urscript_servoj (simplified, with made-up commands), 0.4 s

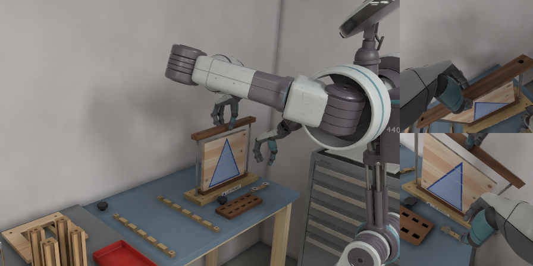R joints 75 64 -94 131 27 -68 82, 521 -210 156, -1 1 -100, 100 0 -1, 34, tips 21 31 153, 30 85 154, 6 85 154. L joints 110 21 -108 108 56 -73 95, 663 -90 317, 0 -1 -100, -100 1 0, 30, tips 21 -33 153, 29 -83 154, 5 -84 154. Torso joints 556. Base. Camera -467 1262 894, 65 -68 -33, -72 -70 3
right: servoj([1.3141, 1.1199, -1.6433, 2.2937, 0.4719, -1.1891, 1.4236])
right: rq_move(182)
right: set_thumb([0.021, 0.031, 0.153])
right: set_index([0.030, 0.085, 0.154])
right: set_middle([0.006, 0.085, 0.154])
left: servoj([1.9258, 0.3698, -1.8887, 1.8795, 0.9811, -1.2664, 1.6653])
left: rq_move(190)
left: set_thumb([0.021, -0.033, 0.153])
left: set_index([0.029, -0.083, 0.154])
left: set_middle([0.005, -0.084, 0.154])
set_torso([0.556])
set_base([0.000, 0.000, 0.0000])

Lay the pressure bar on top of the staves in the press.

right: servoj([1.3128, 1.1200, -1.6442, 2.2932, 0.4712, -1.1884, 1.4240])
right: rq_move(181)
right: set_thumb([0.021, 0.030, 0.153])
right: set_index([0.030, 0.086, 0.154])
right: set_middle([0.006, 0.085, 0.155])
left: servoj([1.9127, 0.3637, -1.9075, 1.8747, 0.9618, -1.2532, 1.6809])
left: rq_move(222)
left: set_thumb([0.023, -0.055, 0.147])
left: set_index([0.029, -0.069, 0.150])
left: set_middle([0.006, -0.076, 0.151])
